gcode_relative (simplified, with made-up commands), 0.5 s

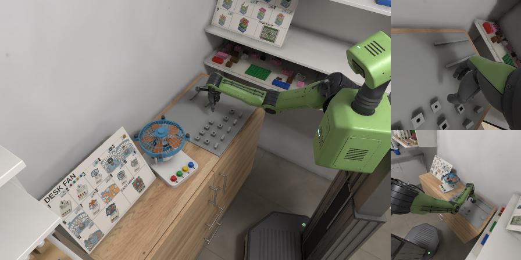R 534 -459 873, -11 21 -97, 11 -97 -22, 50, tips 15 14 124, 24 79 125, 6 80 125, -10 40 66. Base. Camera 444 761 2041, 10 -66 -74, -99 -16 1

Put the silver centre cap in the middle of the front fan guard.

G91 G1 X-72.2 Y-118.3 Z-11.1 A-7.5 B-2.1 C-28.1 S49.8
